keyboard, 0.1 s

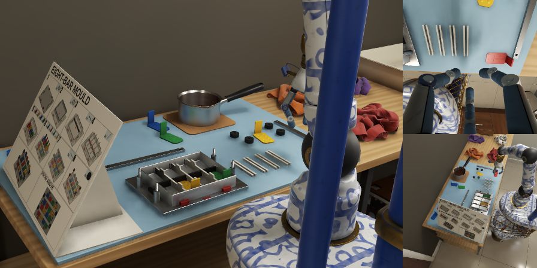R 286 565 1336, -4 100 -3, 99 4 10, 42, tips 0 -29 147, 25 14 147, -25 14 147. Base. Camera 701, 2 41 91, 100 -4 0

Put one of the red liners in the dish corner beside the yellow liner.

> d20 f2 w15 q6 l1 x1
